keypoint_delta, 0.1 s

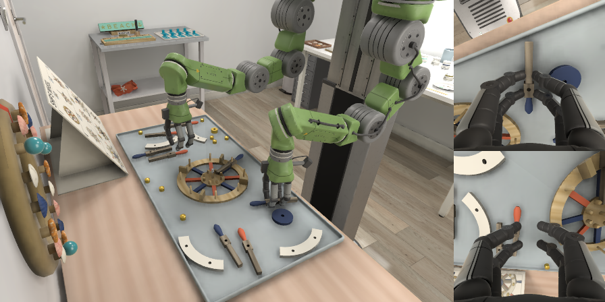R -144 558 924, 0 100 -1, 60 0 -80, 25, tips 19 -20 147, 18 21 147, -18 21 147, -18 -20 146. L 153 609 703, 0 100 0, 15 0 -99, 7, tips 18 10 146, 18 -13 146, -18 -15 146, -18 14 146. Base. Camera 630, 1 54 84, 100 -3 0

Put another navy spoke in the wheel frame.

R493510502497500504501500496t500500500i500500500m500500500r500500500 L500479500498500506500500493t500489495i500516493m500517493r500484493 B500500500
